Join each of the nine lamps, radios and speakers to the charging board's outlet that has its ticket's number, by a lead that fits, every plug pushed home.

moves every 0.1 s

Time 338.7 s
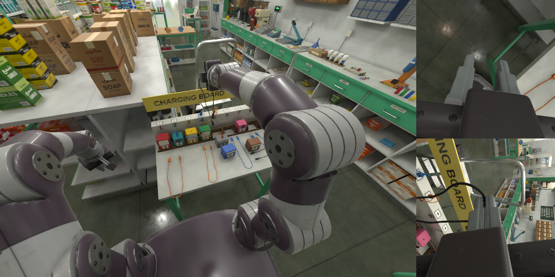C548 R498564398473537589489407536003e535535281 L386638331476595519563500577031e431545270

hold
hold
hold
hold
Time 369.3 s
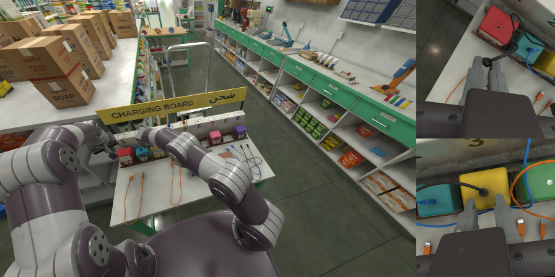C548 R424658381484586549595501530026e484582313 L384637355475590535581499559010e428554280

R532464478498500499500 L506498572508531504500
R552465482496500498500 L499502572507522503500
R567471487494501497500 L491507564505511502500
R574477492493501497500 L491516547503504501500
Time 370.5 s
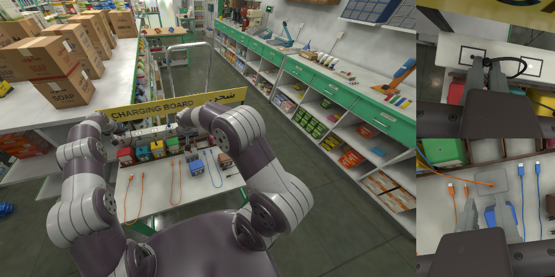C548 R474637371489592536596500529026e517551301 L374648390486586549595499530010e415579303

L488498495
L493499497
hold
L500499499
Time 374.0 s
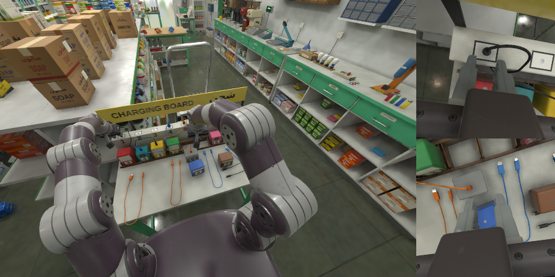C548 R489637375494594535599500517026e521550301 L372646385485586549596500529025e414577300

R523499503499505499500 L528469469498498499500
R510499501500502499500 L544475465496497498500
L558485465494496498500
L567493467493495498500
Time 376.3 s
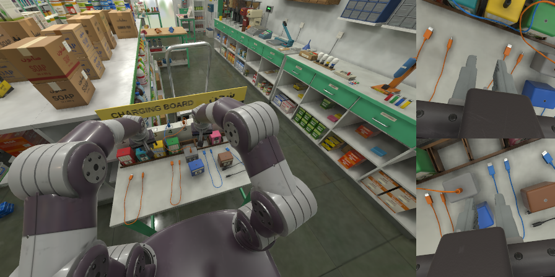C548 R493637376495594535599500514026e522549302 L426637356485594531590500544025e443550277

R514502500499499500500 L469500481500490499500
R526505500498497499500 L452500472499485499500
R538508499496495498500 L442499466498483499500
R551511500494493498500e518504505 L445499468499484500500e490497494
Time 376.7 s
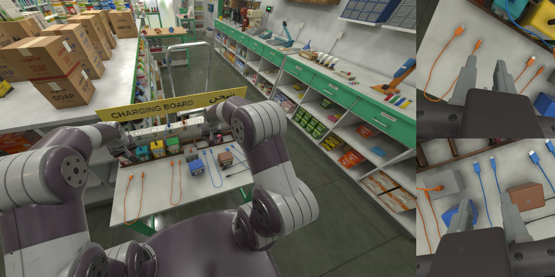C548 R506640376495595530598499520040e526548303 L405637344481595526579499562025e438549272

R563514501493492498500e512503503 L457500474499486500500e489500493
R570516501493492497500e524506512 L476500485e495501497
R572516501493491497500 L492498494499497501500
R573517501493491496500
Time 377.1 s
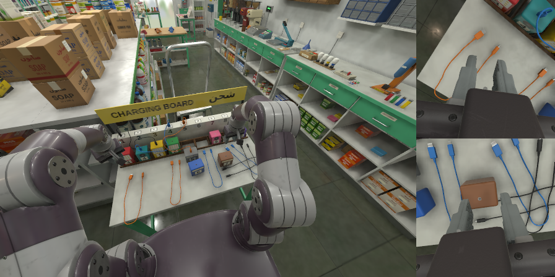C548 R531645377494598520595499531040e536550308 L396636339479595523572499569025e435548270

R574516501493491496500
R574516500492491496500
R573517500493491496500
R568517501494492496500
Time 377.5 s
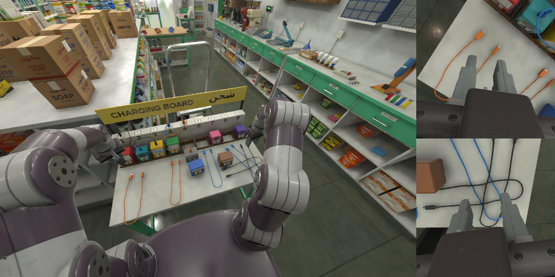C548 R566654377496600508589500546040e549557317 L396636338478595523572500569025e435548270

R562520500494493496500
R550527500495494497500
R537534500496495497500
R522537499
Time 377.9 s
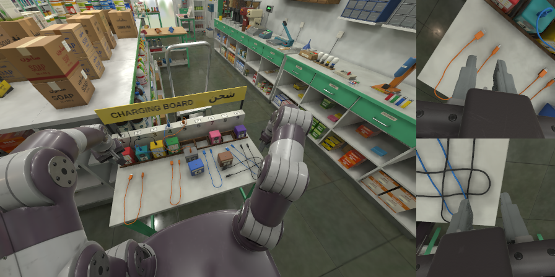C548 R585666378499600500585501553040e561568325 L396636338478595523572500569025e435548270

R511537499500499498500
R504533499
R500527499
R499517499
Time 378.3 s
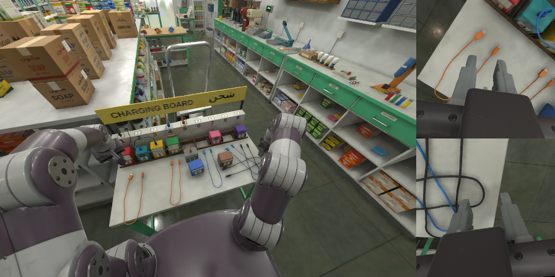C548 R587679378500600500584500554040e564577329 L396636338478595523572500569025e435548270

R499507499
hold
hold
hold
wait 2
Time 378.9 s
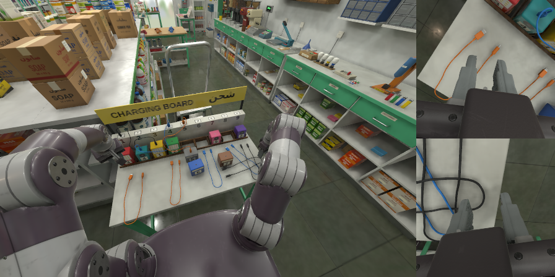C548 R587681378500600500584500554040e564578330 L396636338478595523572500569025e435548270

R498499500 L499500499
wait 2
L499499499
hold
R500499498500500500478
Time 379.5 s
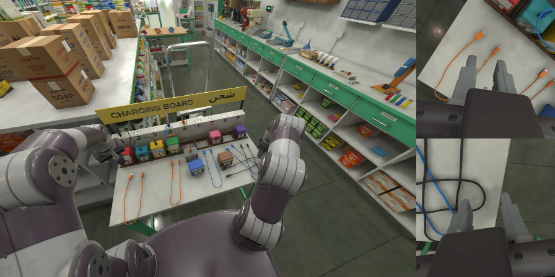C548 R587681378500600500584500554040e564578330 L396636339478595523572500569025e435548270

R499502497
R499507497
R498512496
R498515496500499500500
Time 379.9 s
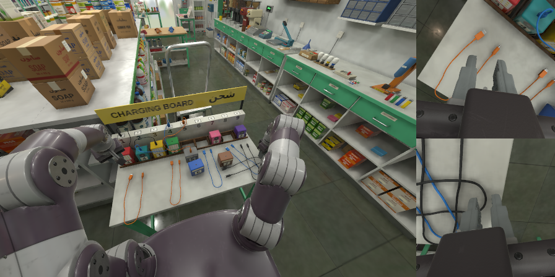C548 R587683377500600500584500554018e565580331 L396636339478595523572500569025e435548270

R499514497
R500510498500500500500
R500505498
R499501499
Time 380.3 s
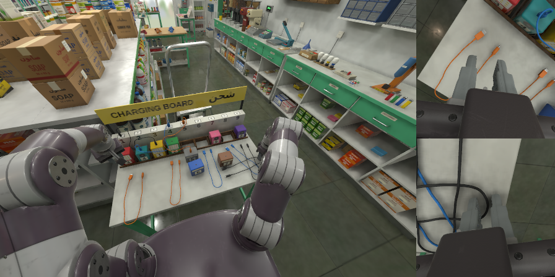C548 R586689376500600500584500554018e565583332 L396636339478595523572500569025e435548270

hold
hold
R500499499
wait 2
R500500499
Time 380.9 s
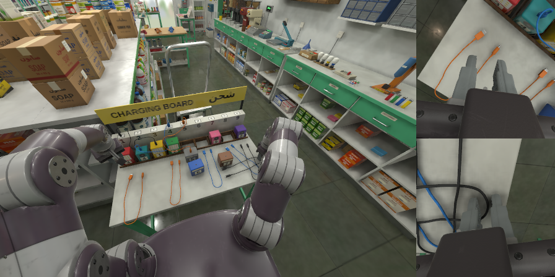C548 R586689376500600500584500554018e565583332 L396636339478595523572500569025e435548270

R500502499
R499502499
R499502499
R499502499
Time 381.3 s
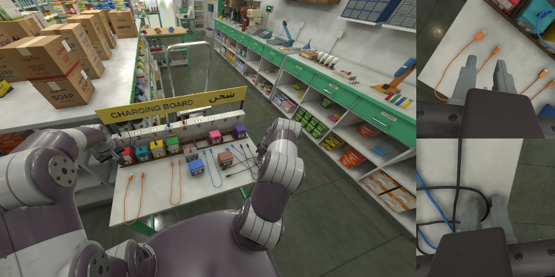C548 R586691376500600500584500554018e565584332 L396636339478595523572500569025e435548270

R500503499
R500499499
hold
hold
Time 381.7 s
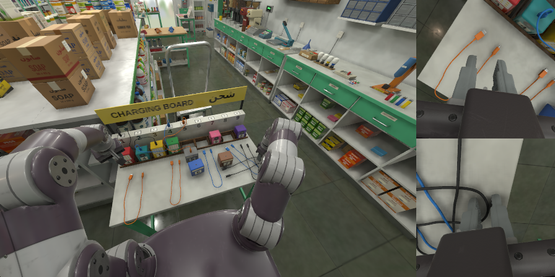C548 R586691376500600500584500554018e565584332 L396636339478595523572500569025e435548271

hold
hold
hold
R500499499500500500482
hold
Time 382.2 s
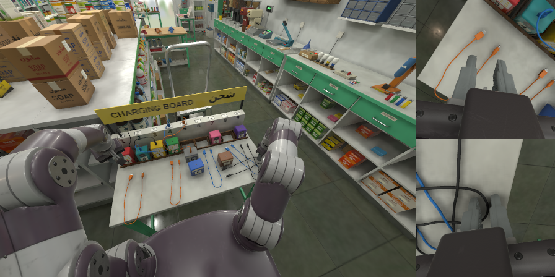C548 R586691376500600500584500554003e565584332 L396636339478595523572500569025e435548270

hold
hold
hold
hold
R499490499
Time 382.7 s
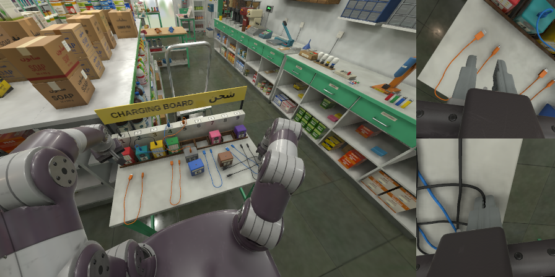C548 R586691376500600500584500554003e565584332 L396636339478595523572500569025e435548270

R499480499
R495466498502496499500
R490455497505491499500
R482447494509483498500
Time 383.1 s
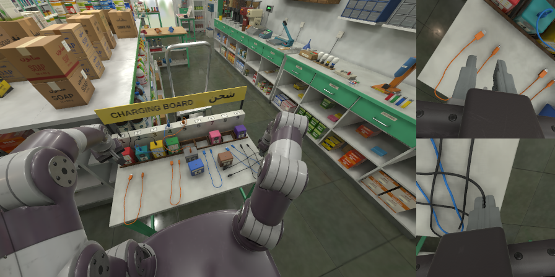C548 R583675376501600506579495562003e562573327 L396636338478595523572500569025e435548270

R474444492512476496500
R469443491514472495500
R467442490515470496500
R466442490516469496500
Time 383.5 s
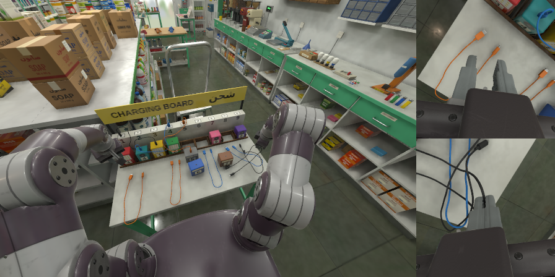C548 R571651372502596528547474584003e552554308 L396636339478595523572500569025e435548271

R467443491516470496500e478470448
R472450492514474496500
R479460494511479496500
R487472496508485496500
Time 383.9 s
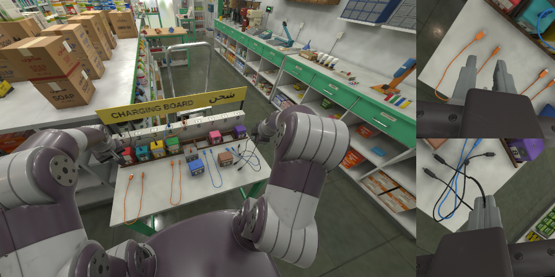C548 R560632370496589546513455588003e544545289 L396637339478595523572500569025e435548271

R495482498506491497500
R499488500504494497500
R500489500504494497500
R500490499504495497500
